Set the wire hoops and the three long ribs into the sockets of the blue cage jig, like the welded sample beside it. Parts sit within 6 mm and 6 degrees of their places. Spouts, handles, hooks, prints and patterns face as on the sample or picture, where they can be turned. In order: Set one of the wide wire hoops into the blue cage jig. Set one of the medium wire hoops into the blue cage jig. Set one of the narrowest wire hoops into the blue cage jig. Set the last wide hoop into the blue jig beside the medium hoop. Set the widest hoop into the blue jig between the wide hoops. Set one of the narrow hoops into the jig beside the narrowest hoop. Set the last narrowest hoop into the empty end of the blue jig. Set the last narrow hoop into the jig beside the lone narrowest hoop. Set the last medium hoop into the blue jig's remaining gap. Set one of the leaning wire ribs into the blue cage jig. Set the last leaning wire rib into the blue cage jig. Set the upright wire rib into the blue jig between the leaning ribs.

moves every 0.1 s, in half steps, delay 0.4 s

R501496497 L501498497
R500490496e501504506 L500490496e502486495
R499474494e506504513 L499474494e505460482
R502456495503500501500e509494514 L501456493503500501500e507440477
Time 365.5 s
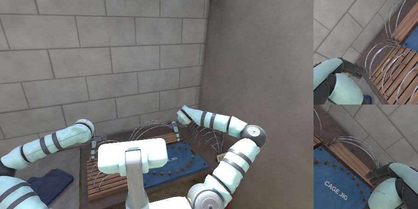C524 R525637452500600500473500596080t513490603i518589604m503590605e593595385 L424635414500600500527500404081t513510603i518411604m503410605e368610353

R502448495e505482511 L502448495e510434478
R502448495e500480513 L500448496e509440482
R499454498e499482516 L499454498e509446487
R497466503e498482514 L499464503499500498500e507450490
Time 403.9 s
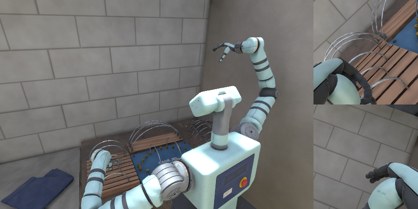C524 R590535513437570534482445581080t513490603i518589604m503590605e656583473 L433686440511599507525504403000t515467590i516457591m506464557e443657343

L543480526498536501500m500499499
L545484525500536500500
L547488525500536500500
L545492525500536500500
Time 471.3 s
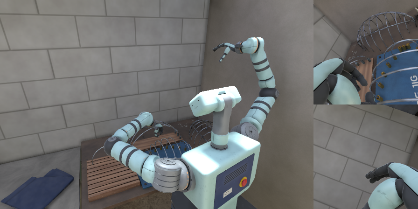C524 R590536513437570534482445581080t513490603i518589604m503590605e656583473 L501666492512599496446503416007t514474590i515447592m505464562e449627412

L398498484496464502500
L398498484496464502500
L398500485496466502500e487486468
L398500485497466499500
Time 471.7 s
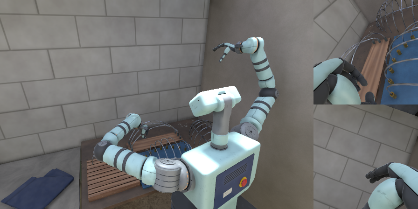C524 R590535513437570534482445581080t513490603i518589604m503590605e656583473 L475666488512599496473500404007t514474590i515447592m505464562e440624398

L400500485497466499500
L399504483496464502500
L399506483496464502500
L405508485497466499500
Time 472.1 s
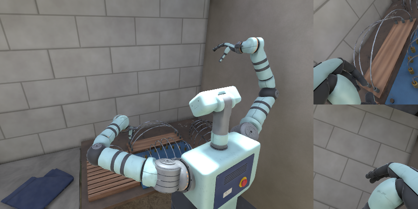C524 R590536513437570534482445581080t513490603i518589604m503590605e656583473 L452666485513599497500497400007t514474590i515447592m505464562e437621390

L410512487497470499500
L423518487498480501500
L440522490501490502500
L464530495501496502500
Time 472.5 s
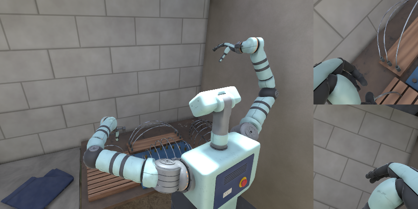C524 R590535513437570534482445581080t513490603i518589604m503590605e656583473 L433668482514599498523495403007t514474590i515447592m505464562e436621387

L487534495
L498528496
L501518497
hold
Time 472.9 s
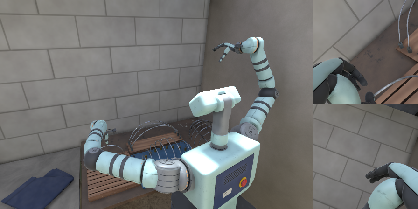C524 R590535513437570534482445581080t513490603i518589604m503590605e656583473 L416674480515599499536493407007t514474590i515447592m505464562e436625387

L501500497
hold
hold
hold
